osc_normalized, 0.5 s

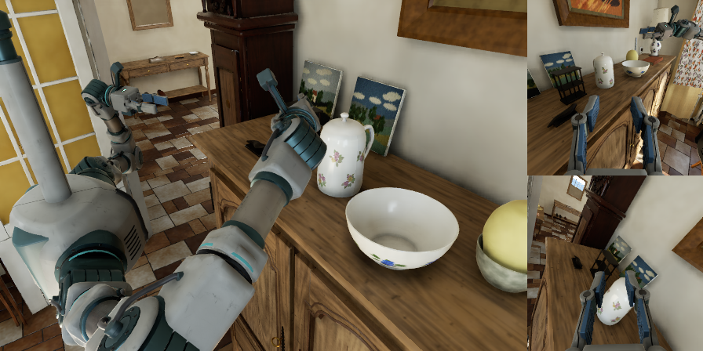R 465 -151 1651, 45 89 -8, 77 -34 54, 30. L 246 268 1564, 72 -69 -7, -70 -71 -7, 46. Base. Camera 145 -758 1899, 32 80 -51, 92 -40 -4

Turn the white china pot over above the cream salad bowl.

[0.002, -0.023, -0.003, 0.000, 0.000, 0.000, 0.38, 0.001, -0.024, 0.004, 0.000, 0.000, 0.000, 0.03, 0.522, -0.660, 0.409]
